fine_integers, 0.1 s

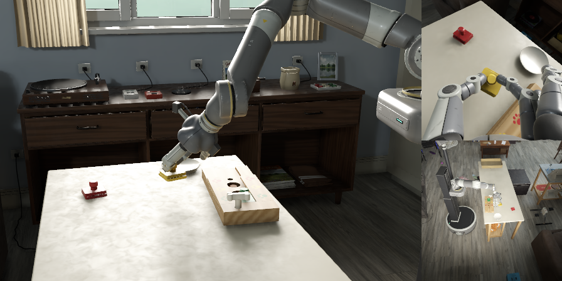R 713 -47 101, 51 -45 -73, -59 -80 9, 20, tips 0 -24 176, 30 108 170, 0 20 178, -30 108 169. Base. Camera 676 1216 563, -5 -95 -30, -100 5 0
71291,-4686,10147,25528,-7873,9520,2011,0,-2357,17576,3034,10813,16964,0,1984,17810,-3034,10826,16891,0,0,0

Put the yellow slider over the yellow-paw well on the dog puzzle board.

69467,-5863,10496,26475,-6047,9828,546,0,-2008,17470,3034,10801,16974,0,1478,17653,-3034,10796,16909,1,-1,0
